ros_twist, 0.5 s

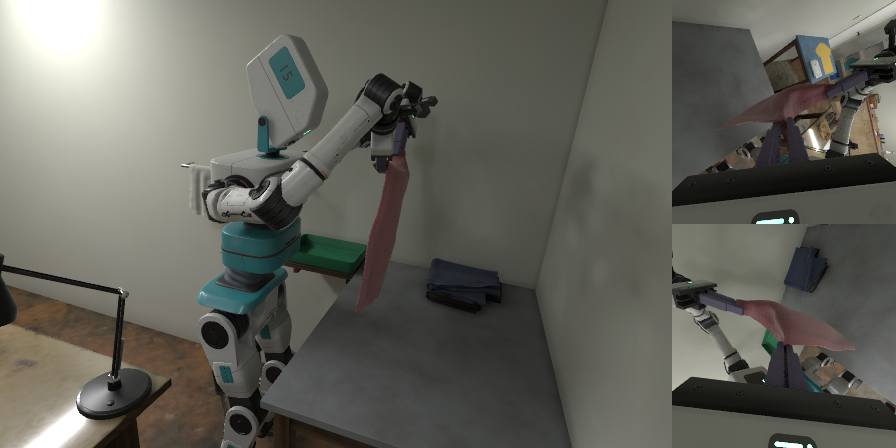R 429 -109 565, -11 73 -67, 20 -65 -74, 3. L 432 95 564, 3 -74 -68, -23 -66 71, 12. Base. Camera 632 -1120 751, -28 90 -32, 95 32 6

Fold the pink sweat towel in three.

right_twist: {linear: {x: 0.009, y: -0.001, z: -0.094}, angular: {x: 0.00, y: 0.06, z: 0.00}}
right_gripper: {position: 0.000}
left_twist: {linear: {x: 0.007, y: 0.000, z: -0.096}, angular: {x: -0.01, y: 0.08, z: 0.00}}
left_gripper: {position: 0.006}
cmd_vel: {linear: {x: 0.000, y: 0.000}, angular: {z: 0.000}}
